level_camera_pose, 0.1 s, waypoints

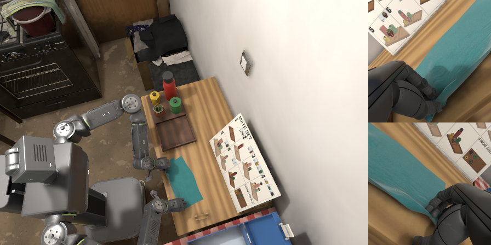R -89 1287 161, 1 100 0, 96 -1 28, 40, tips 13 13 104, 17 65 105, 4 65 105, -10 66 102, -23 67 92. L -153 1281 347, 1 100 1, -96 1 -27, 0, tips 14 -30 105, 20 -41 105, 3 -42 106, -10 -40 102, -24 -40 92. Base. Camera 1300, -4 90 44, 100 4 0
R478822290501600500596499528040t500500500i500500500m500500500r500500500l500500500 L462820337501600501404501473000t500500500i500500500m500500500r500500500l500500500 B500500500

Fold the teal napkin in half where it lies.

R478822291501600500596499528040t499500501i500499500m500501501r500499501l500499500 L460820336500600500404500473000t501474489i496513494m501507496r500501499
